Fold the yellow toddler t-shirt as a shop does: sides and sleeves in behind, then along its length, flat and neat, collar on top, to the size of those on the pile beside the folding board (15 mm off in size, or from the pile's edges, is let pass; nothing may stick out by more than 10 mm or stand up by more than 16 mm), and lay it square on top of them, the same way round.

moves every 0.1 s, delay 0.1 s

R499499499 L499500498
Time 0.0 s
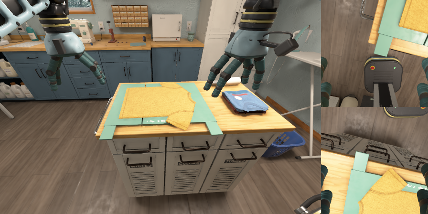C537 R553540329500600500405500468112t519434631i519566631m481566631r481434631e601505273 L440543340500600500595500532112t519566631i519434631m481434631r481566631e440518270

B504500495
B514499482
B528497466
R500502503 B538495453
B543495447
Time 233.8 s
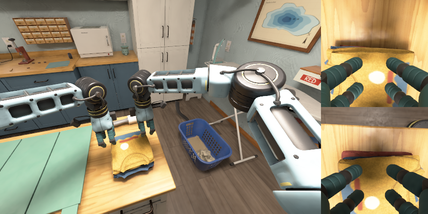C537 R487601344500600500536500407027t519478631i519522631m481521631r481479631e558535316 L452601331500600499464501593026t519521631i519478631m481478631r481521631e412535267

R489504509t500504500i500496500m500495500r500504500 L502504515501501499500t500495500i500505500m500504500r500495500
R489504509500501501500t500504500i500496500r500504500 L502504515t500495500i500505500m500504500r500495500
R490504509t500504500i500496500m500495500r500504500 L502504514500501499500t500495500i500505500m500504500r500495500
R490505508500501501500t500504500i500496500m500495500r500504500 L501505512t500495500i500505500m500504500r500495500
R491505508t500504500i500496500r500504500 L501505512501501499500t500495500i500505500m500504500r500495500
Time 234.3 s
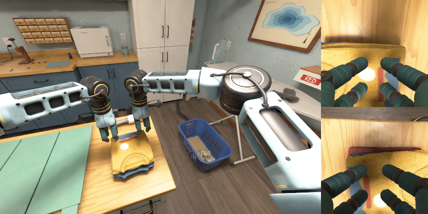C537 R483602348499600499535499406016t519484631i519516631m481515631r481484631e553537316 L453602337501600500465501594013t519514631i519485631m481484631r481515631e416538270

R492506507t500504500i500496500m500495500r500504500 L501506511t500495500i500505500m500504500r500495500
R493506507500500501500t500504500i500496500m500495500r500504500 L501506510t500495500i500505500m500504500r500495500
R493507507t500504500i500496500m500495500r500504500 L501507510t500495500i500505500m500504500r500495500
R493507507501501502500t500504500i500501500m500495500r500504500 L501507509501500499500t500495500i500505500m500504500r500495500
R494508507t500504500m500495500r500504500 L501509509t500497500i500505500m500504500r500496500
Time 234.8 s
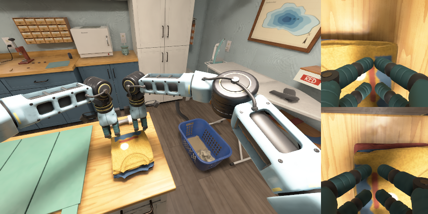C537 R479605351498600498534499406005t519490631i519511631m481508631r481489631e548540316 L453605342502600500466500594000t519507631i519492631m481489631r481508631e419540272

R494509506t500504500r500504500 L501509508501501499500m500504500
R495510505500500501500t500504500m500498500r500504500 L500510508t500498499i500503499m500501500
R495510504t500502499i500495499m500496498r500503499 L500510507t500495498i500507497m500505498r500494498
R496510503t500505497i500488496m500489494r500510495 L500510505
R498510502t500509495i500482493m500482491r500516492 L500510503
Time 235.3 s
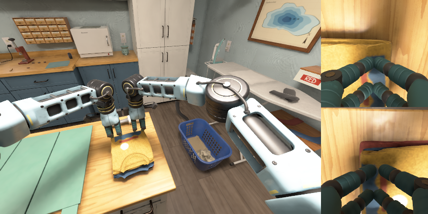C537 R477609354496600498534499406000t519495630i519511630m481505631r481492631e545543316 L453609346503600501467500594000t519505631i519493632m481492631r481505631e422544274

R499510501t500510495i500482491m500480489r500519490 L500510501500500499500
R500510500t500504499i500492497m500489495r500510496 L501510500
R500510499t500500501i500499499m500496498r500503498 L501509499t500496498i500506497
R500510499t500499500m500497498 L501510499r500496498
R501510499i500499499r500503498 L500510499m500504498
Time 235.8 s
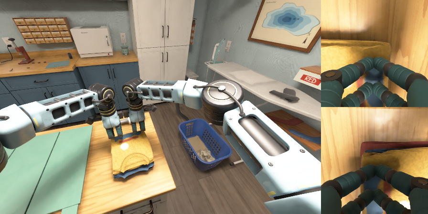C537 R476613355496600498534499406000t519495630i519508630m481504631r481492631e543546316 L453613347504600501467501594000t519505631i519493632m481492631r481504631e423546275

R501510499t500501499 L500510499t500497498
R501510498 L500510498i500505497
R501509498t500506498i500492497m500490495r500510496 L500509498t500494497i500508496m500507497r500493496
R500508498t500510495i500485493m500483491r500517491 L500508498t500489495i500515492m500514493r500486492
R500507499t500510495i500484492m500481490r500519491 L500506499t500487493i500520489m500519490r500482489
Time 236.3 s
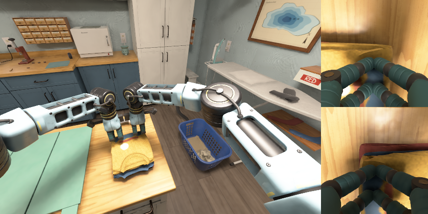C537 R476617355496600498534500406000t519496630i519508629m481504630r481492630e543548316 L453617347504600501467501594000t519505631i519493631m481492631r481504631e423548276

R500505499i500484492 L500505499t500487494
R501503499r500518491 Lt500487494
R501502499r500519491 L500502499i500520489
hold
hold
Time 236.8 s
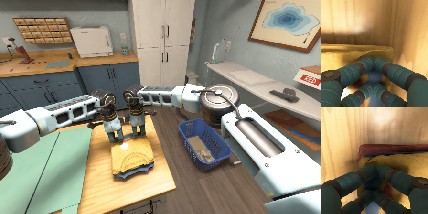C537 R476619355496600498534500406000t519496629i519507629m481503630r481493630e543549316 L453619347504600501467501594000t519504631i519493631m481493630r481503630e424549276

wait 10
R501501499 L501501498
R501502499 L501502498
hold
R500502499 L500502499
L500502499
hold
hold
hold
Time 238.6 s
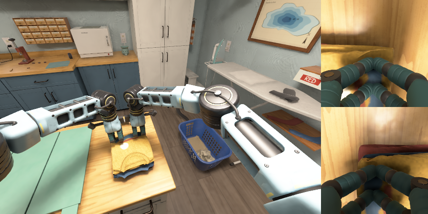C537 R476620355496600498534500406000t519497629i519507629m481504630r481493631e542549316 L453620347504600501467501594000t519504631i519493631m481493630r481503630e424550276

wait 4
R501499499 L500499499
R501497499 L500497499
R501494499 L500494499e502495500
R500491499 L500492499
R500489498 L501489499
R500488498i500485493m500482490r500518491 L501488498t500488494i500520490m500517491r500484491
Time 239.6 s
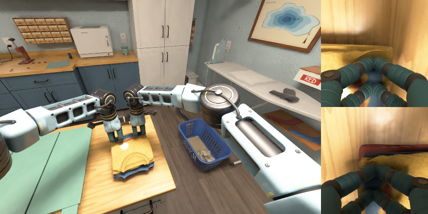C537 R476618355496600498534500406000t519496629i519507629m481504631r481493631e543548316 L453619347504600501467501594000t519504631i519493631m481493630r481503630e424549276

R501486498t500493503i500501501m500499500r500502500 L501486498t500504502i500503500m500501501r500500501
R501485499t500465507i500533507m500534506r500467506 L500485498t500536506i500468506m500468506r500535507
R503483498t500444503i500552503m500558501r500446501 L499483497t500555502i500445501m500448502r500558502
R505481497t500448499i500554500m500558499r500445499 L497481494500500501500t500550499i500444498m500445498r500558498
R510477496500500499500t500467495r500463495 L495477490500500502500t500533494m500463495r500539494
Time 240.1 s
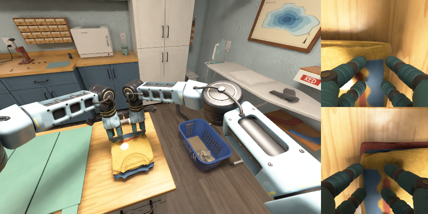C537 R476613354496600498534500406046t519467636i519529636m481527636r481471636e543546316 L453614347504600501467501594044t519533637i519472637m481471636r481527637e423546275

R514475494501500498500t500486496 L492475487t500515496
R518473492 L490473484499500502500
R521473491501500497500 L489473481499500503500
R521475491i500502499 L488475480
R522478492 L488478480499500502500
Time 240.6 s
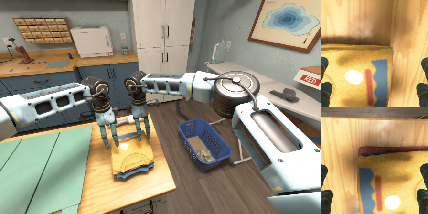C537 R482604353498600500534500406112t519434631i519565632m481565632r481435632e550540316 L450604342501600501467500594112t519566631i519435631m481435631r481565631e418540272

R521482492 L488482481
R520485492 L489485482
R519488492 L489487483
R519489492 L489489482
R519490492 L489490482
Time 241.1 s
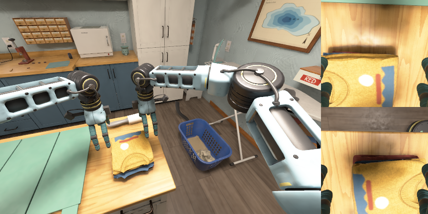C537 R490597350499600500534500406112t519434631i519566631m481566632r481435632e559535316 L446597335500600500467500594112t519566631i519435631m481434631r481566631e412535266

R520490492 L489490482
R520490492 L489490482
R520491492 L489491482
R520491492e516492495 L489492482
R520492492e516494495 L488493482
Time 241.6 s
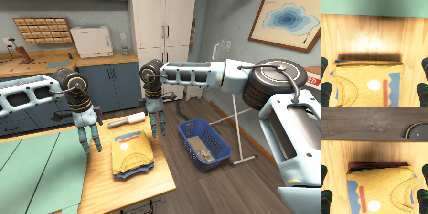C537 R498593348499600500534500406112t519434631i519566631m481566632r481434632e567533315 L441593328500600500467500594112t519566631i519435631m481434631r481566631e405532260

R520493492 L488493482
R520494492 L488493481
R521495492 L488495481
R522496492 L488496481
R522497492 L488497481e488497484
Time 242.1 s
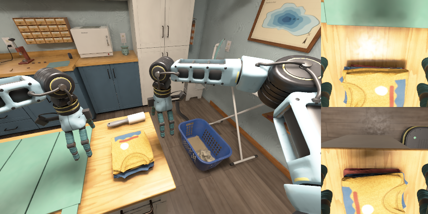C537 R506590345499600500534500406112t519434631i519566631m481566632r481434632e575530312 L436590321500600500467500594112t519566631i519435631m481434631r481566631e400531254

R520498492 L489497481
R515498493 L492498486
hold
L498500496
R501500499
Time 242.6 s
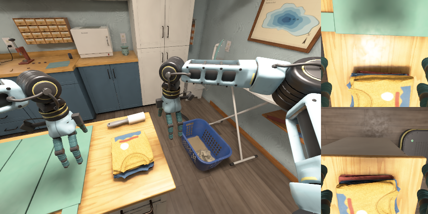C537 R512589343499600500534500406112t519434631i519566631m481566632r481434632e582531311 L433590315500600500467500594112t519566631i519435631m481434631r481566631e396530248

hold
hold
R492501500502500500500 L507501504502500501500
R483503502504500501500 L514503511505500501500
R477505503506500502500 L519505515506499502500
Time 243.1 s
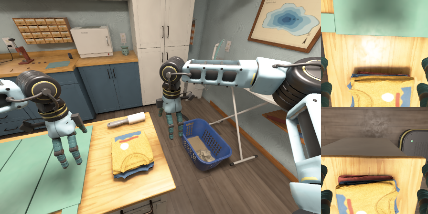C537 R512590343500600500534500406112t519434631i519566631m481566632r481434632e582531311 L433590315499600500467500594112t519566631i519435631m481434631r481566631e396530248

R475507503507500502500 L521507517507499502500
R474507502507499503500 L522507516507499502500
R475508501507499503500 L521508515507500502500
R476509500506499503500 L521509513506500502500
R477510499506499502500 L520510512506500502500
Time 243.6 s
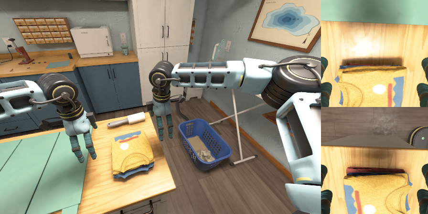C537 R502592344497600508534509406112t519434631i519566631m481566632r481434632e576530312 L440592322496600508466491593112t519566631i519435631m481434631r481566631e400530254

R478511497505499502500 L520511510505499502500
R479511496505500502500 L520511509505499501500
R480512494505500502500 L521512507505499501500
R480513493505500502500 L521513506505500501500
R480516491504499503500 L522516505505500500500
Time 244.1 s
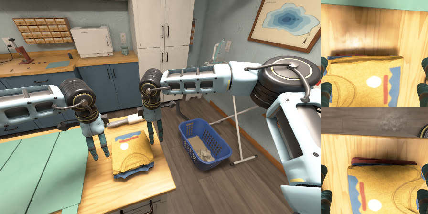C537 R494597344494599515534516408112t519434631i519566631m481566632r481434632e570531314 L448597327494599515465484592112t519566631i519435631m481434631r481566631e405530259

R480517491503499503500 L522518505505500500500e513503512
R481519491503499503500 L521519505505500500500
R483519493503499503500 L519518505504500500500
R486518493e488504502 L515517503503500499500
R490516495 L511516502
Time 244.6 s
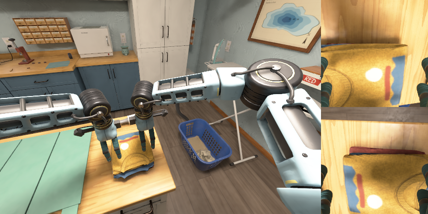C537 R486604341491598520535522409112t519434631i519566631m481566632r481434632e564533315 L456604330493597521465478591112t519566631i519435631m481434631r481566631e410532264

R494514496501500501500 L507515501
R497513498 L504513500501500500500
R499512499 L502512499501500500500
R499512499 L501512499
R500511499 L500511499
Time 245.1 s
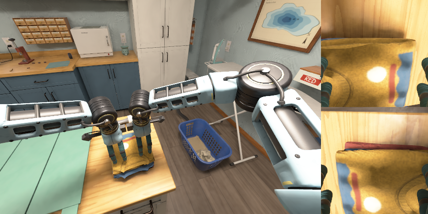C537 R483610340489597521535524409112t519434631i519566631m481566632r481434632e561535316 L459610331493597523465476591112t519566631i519435631m481434631r481566631e412534266

R500510499 L500511499
R500509499 L500509499
R500508498 L501508499
R500506498 L500506499
R500504498 L500504499
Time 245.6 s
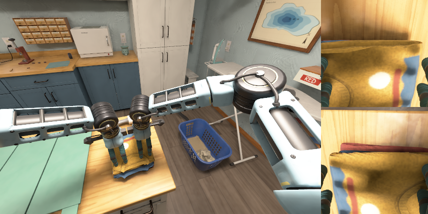C537 R483614340489597521535524409112t519434631i519566631m481566632r481434632e560536316 L460614331494597523465476591112t519566631i519435631m481434631r481566631e412536267

R500502499
hold
R501500498 L501500498
R501499497 L501500497
R502499496 L501500496
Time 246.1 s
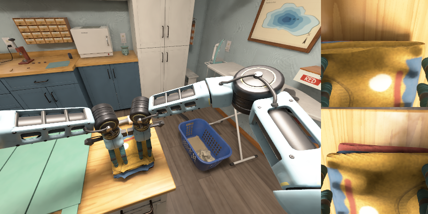C537 R483615340489597521535524409112t519434631i519566631m481566632r481434632e560537316 L459615331494597523465476591112t519566631i519435631m481434631r481566631e412536267

L501499496
R501500496 L501499496i500499500
R501500496 L501499496
hold
L501500497
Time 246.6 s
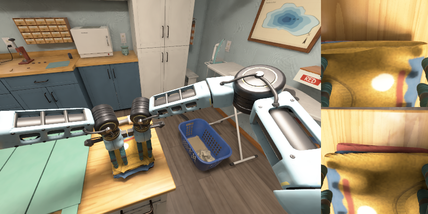C537 R483615339489597521534524409112t519434631i519566631m481566632r481434632e561537316 L460615330494597523465476591112t519566631i519434631m481434631r481566631e412536267

R501499498
hold
hold
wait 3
R500501499 L500500499
R500502499 L500502499
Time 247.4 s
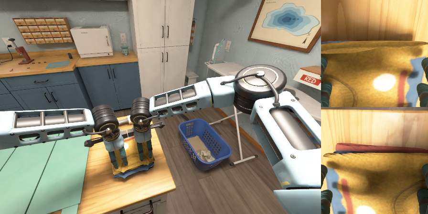C537 R483615338489597521535524409112t519434631i519566631m481566632r481434632e561537316 L460615329494597523465476591112t519566631i519434631m481434631r481566631e412536267

hold
R500502499 L500502499
hold
hold
R501500498 L501500498
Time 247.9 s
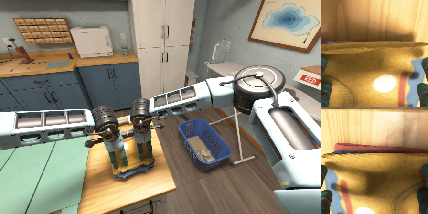C537 R483616338489597521535524409112t519434631i519566631m481566632r481434632e561537316 L460616329494597523465476591112t519566631i519434631m481434631r481566631e412536267

hold
hold
R501499497 L501500497
hold
R501499496 L501500496
hold
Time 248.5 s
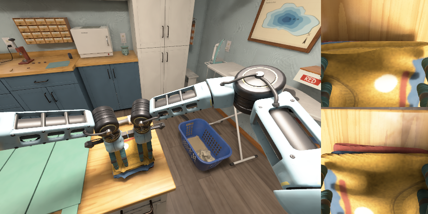C537 R483616338489597521535524409112t519434631i519566631m481566632r481434632e561537316 L460616329494597523465476591112t519566631i519434631m481434631r481566631e412536267

R501500497 L501500496i500499500
R501500497
hold
hold
hold
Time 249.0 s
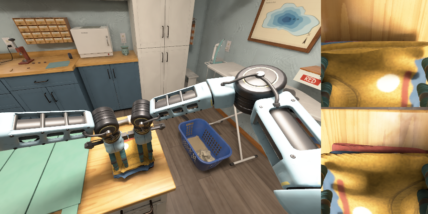C537 R484616337489597521535524409112t519434631i519566631m481566632r481434632e561537316 L461616328494597523465476591112t519566631i519435632m481434631r481566631e411536267

hold
R501501499 L500501499i500498499
R501502499 L500502499
hold
R500502499 L501502499
L501502498
hold
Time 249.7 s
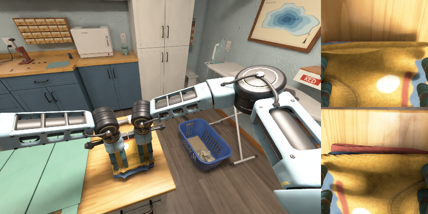C537 R484617337489597521534524409112t519434631i519566631m481566632r481434632e561537316 L461617328494597523465476591112t519566631i519434631m481434631r481566631e411536267

Rm500500499
R501500498 Li500497499
Rm500501499 L500501498m500499500
R501500497 L501501497
R501500497
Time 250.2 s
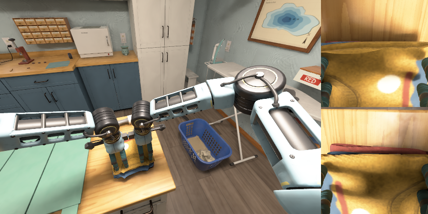C537 R484617337489597521535523409112t519434631i519566631m481565631r481434632e561537316 L461617328494597522465477591112t519566631i519435632m481434631r481566631e411537267

R501500497 L501501496i500496498
R501500497
R501499497 L501501497
R501499497 L501501497
Li500496498m500500499
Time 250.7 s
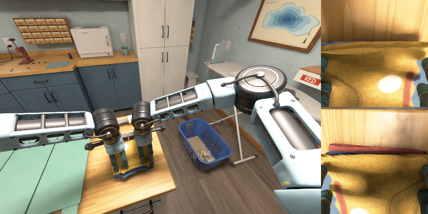C537 R484617336489597521535523409112t519434631i519566631m481566631r481434632e561537316 L461617327494597522465477591112t519566631i519434631m481434631r481566631e411536267

hold
Lm500499499
Li500497499
Rm500502500 Li500498500
hold
Rm500501500 Li500499500
hold
Li500499500m500499500
Li500499500
Li500500501
hold
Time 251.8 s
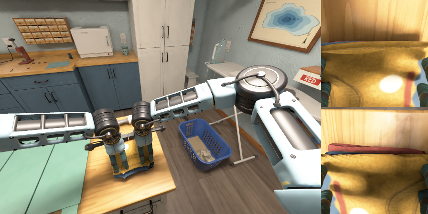C537 R484617336489597521535524409112t519434631i519566631m481567631r481434632e562537316 L461617327494597523465477591112t519566631i519433631m481433631r481566631e411536267

R500500498m500499500 L500501498
Li500501499
L500501498
R501500498 L500501498
hold
L500500498
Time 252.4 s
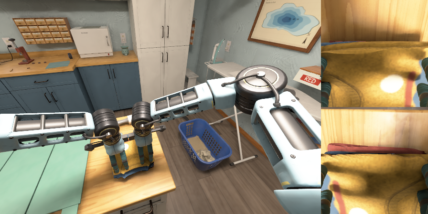C537 R484617335489597521535523409112t519434631i519566631m481566631r481434632e561537316 L461617327494597522465477591112t519566631i519434631m481433631r481566631e411536267

Rm500501500 Lm500500501
hold
hold
R500498499 L500499499
R500496499 L500497499i500499500m500500499
R500493499 L500494499
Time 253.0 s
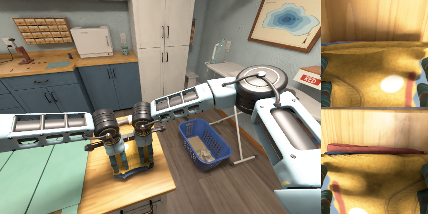C537 R484617335489597521535523409112t519434631i519566631m481566631r481434632e562537316 L461617326494597523465477591112t519566631i519434631m481434632r481566631e411536266

R500492499 L500492499i500499501
R500490499 L500490499
R500489499 L500489499
R500488499 L500488499i500501500
R500487499 L500487499
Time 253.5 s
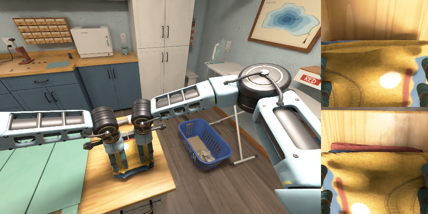C537 R484614335489597521535524409112t519434631i519566631m481566631r481434632e562536316 L461614326494597523465476591112t519566631i519433631m481434631r481566631e411535266

R502486499 L499486498499500500500
R505484500499500499500 L497484497
R508482501497500498500 L492482496497500500500e496492494
R512479501496501497500 L488479494495501499500
R515477502495501497500 L485478493494501499500
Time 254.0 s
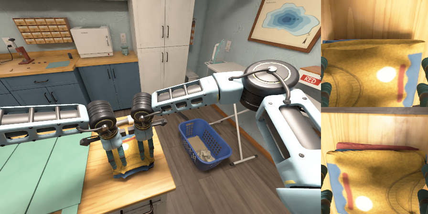C537 R486609335490597520535522409112t519434631i519566631m481566631r481434632e564533315 L460609326494597522465477591112t519566631i519434631m481434631r481566631e410533264

R518477502494501496500 L483477492493501499500
R519479503494501497500 L482478491493501499500
R519480503494501497500 L481480491493501499500
R519482503495501497500 L481483491494500499500
R519484503495501497500 L482484491495500499500
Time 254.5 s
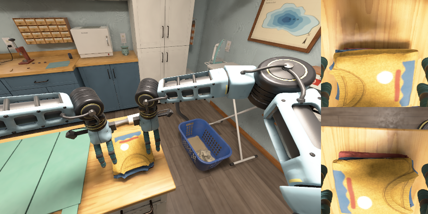C537 R492600337494599513534514407112t519434631i519566631m481566631r481434632e569531314 L454600323496599513466486593112t519566631i519434631m481434631r481566631e406530260

R519486503496501498500 L482485491496500499500
R519486503496500499500 L482486491496500499500
R520487502496500499500 L482487491496500499500
R520487502496500499500e511496495 L481488490496501499500
R521488503496500498500 L480488490496501499500
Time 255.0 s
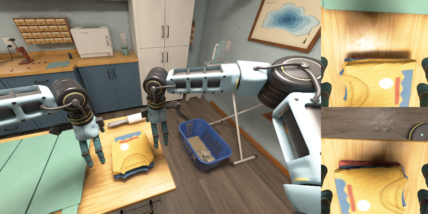C537 R500594338497600507534508406112t519434631i519566631m481566631r481434632e575531313 L446594319498600507466492594112t519566631i519434631m481434631r481566631e401530255

R521489503497501498500 L479489489496500499500
R522490503497501498500 L479489489496500499500
R522491503497501499500 L479490489
R523492503497500499500 L479491489497500499500
R522493503497500499500 L480493489e492499488
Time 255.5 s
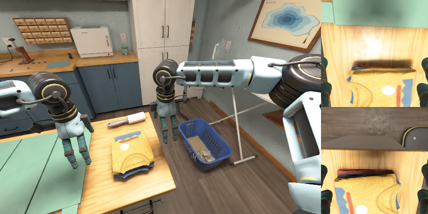C537 R508590340499600502533502406112t519434631i519566631m481566631r481434632e580529311 L438590315499600502466498594112t519566631i519434631m481434631r481566631e397530249

R516495501 L485496492498500500500
hold
L497499497
hold
hold
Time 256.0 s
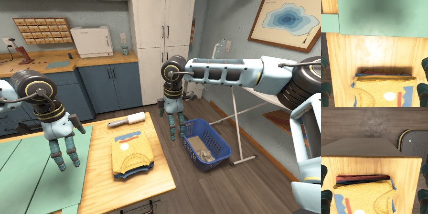C537 R514588341500600500533500406112t519434631i519566631m481566631r481434632e584530310 L433588312500600500466500594112t519566631i519434631m481434631r481566631e395530246

R501499499
hold
hold
hold
hold
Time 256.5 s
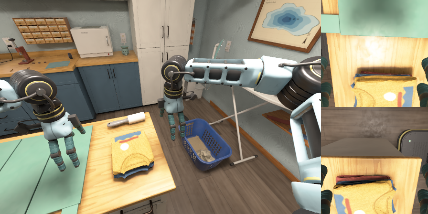C537 R514588341500600500533500406112t519434631i519566631m481566631r481434632e584530310 L433588312500600500466500594112t519566631i519434631m481434631r481566631e395530246

hold
hold
hold
hold
hold
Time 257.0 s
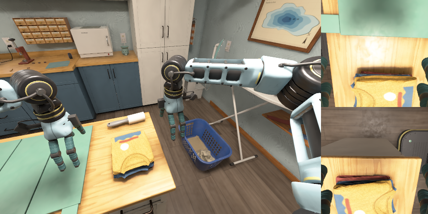C537 R514588341500600500533500406112t519434631i519566631m481566631r481434632e584530310 L433588312500600500466500594112t519566631i519434631m481434631r481566631e395530246

done
